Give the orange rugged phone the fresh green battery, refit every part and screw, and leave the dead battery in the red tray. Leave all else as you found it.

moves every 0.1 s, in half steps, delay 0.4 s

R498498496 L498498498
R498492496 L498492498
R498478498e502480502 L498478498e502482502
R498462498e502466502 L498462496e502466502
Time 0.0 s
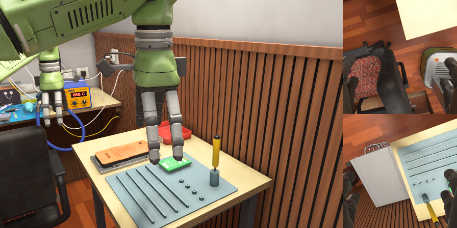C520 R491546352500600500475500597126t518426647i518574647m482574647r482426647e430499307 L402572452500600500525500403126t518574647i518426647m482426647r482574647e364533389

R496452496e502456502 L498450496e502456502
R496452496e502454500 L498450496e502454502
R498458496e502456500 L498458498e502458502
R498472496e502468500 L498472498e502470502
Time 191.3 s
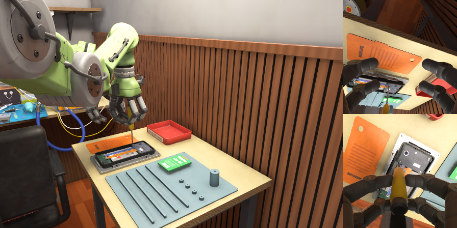C520 R464573434500600500580500441011t518486630i518513630m482506629r482494629e453522358 L443581466534590474561500579059t519538639i518462638m482462638r482538638e395517410

R502498514502616500500
R506498514500616500500
R510496514500616500500
R514496512502616500500
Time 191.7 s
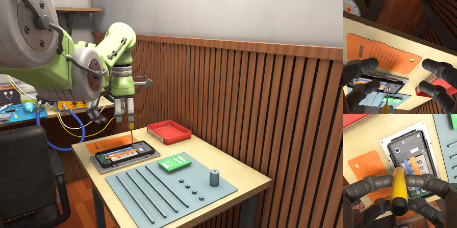C520 R462573438500600499508499400011t518486630i518513630m482506629r482494629e453520362 L443581466534590474561500579059t519538639i518462638m482462638r482538638e395517410

R516498506502614500500
R518498502500616500500
R520496501500616500500
R520496497500616500500
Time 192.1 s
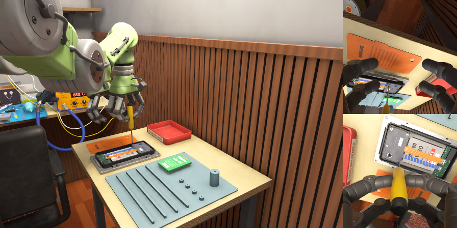C520 R463572441500600500431499428011t518486630i518513630m482506629r482494629e454517365 L443581466534590474561500579059t519538639i518462638m482462638r482538638e395517410

R518498492500614500500
R518496488500614500500
R516496484500616500500
R512498482500612500500
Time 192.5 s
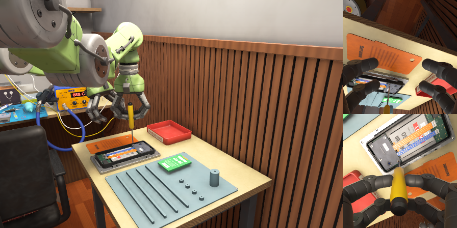C520 R467572443500600500400500505011t518486630i518513630m482506629r482494629e455515366 L443581466534590474561500579059t519538639i518462638m482462638r482538638e395517410

R508498482500594500500
R506498486500570500500
R502498490500540500500
hold
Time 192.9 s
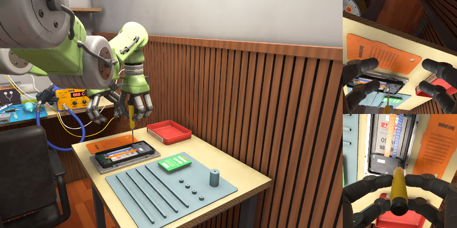C520 R471572441500600500446500584011t518486630i518513630m482506629r482494629e457517365 L443581466534590474561500579059t519538639i518462638m482462638r482538638e395517410

hold
R498496498500500500500
hold
hold
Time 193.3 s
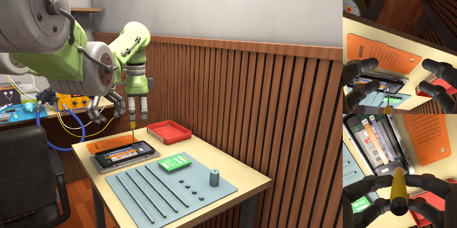C520 R472572439500600500485500599011t518486630i518513630m482506629r482494629e458519363 L443581466534590474561500579059t519538639i518462638m482462638r482538638e395517410

hold
R500502496
R498504496
R498504496
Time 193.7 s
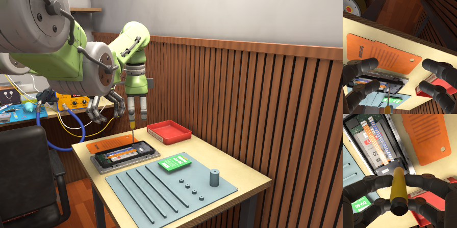C520 R472572439500600500486500599011t518486630i518513630m482506629r482494629e458518364 L443581466534590474561500579059t519538639i518462638m482462638r482538638e395517410

R498504496
R498504496
R500504496
hold
hold
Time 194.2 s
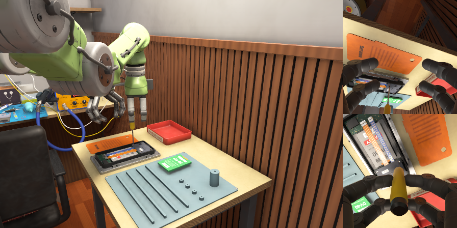C520 R472573439500600500486500599011t518486630i518513630m482506629r482494629e458519363 L443581466534590474561500579059t519538639i518462638m482462638r482538638e395517410

hold
R496500500500474500500
R494498504500444500500
R492498508500414500500
